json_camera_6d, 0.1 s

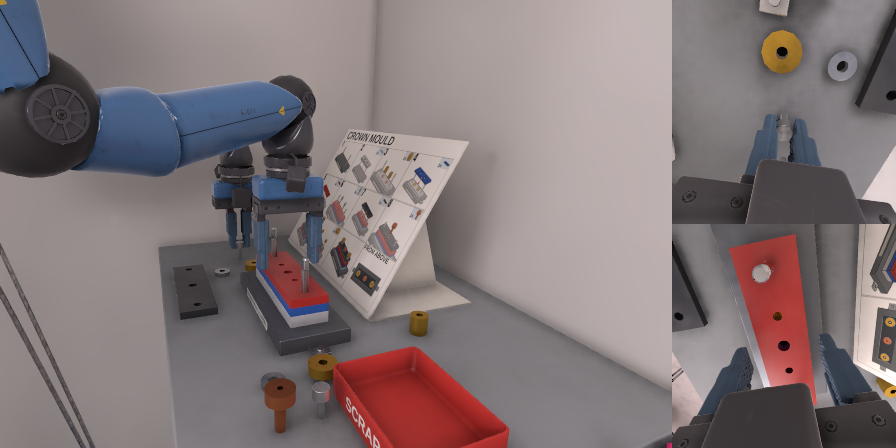R -73 49 634, -3 97 25, 91 -8 40, 69. L -197 34 849, -3 97 25, -92 8 -39, 16. Base. Camera 1159, 3 -97 -26
{"right": {"position": [-0.073, 0.049, 0.634], "rotation": [-0.404, -0.241, 0.883, 0.914, -0.078, 0.397], "gripper": 0.069}, "left": {"position": [-0.197, 0.034, 0.849], "rotation": [0.400, 0.242, -0.884, -0.916, 0.077, -0.393], "gripper": 0.016}, "base": [0.000, 0.000, 0.000]}

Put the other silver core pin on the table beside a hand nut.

{"right": {"position": [-0.074, 0.069, 0.638], "rotation": [-0.406, -0.241, 0.881, 0.913, -0.083, 0.399], "gripper": 0.069}, "left": {"position": [-0.197, 0.039, 0.850], "rotation": [0.400, 0.242, -0.884, -0.916, 0.078, -0.393], "gripper": 0.007}, "base": [0.000, 0.000, 0.000]}
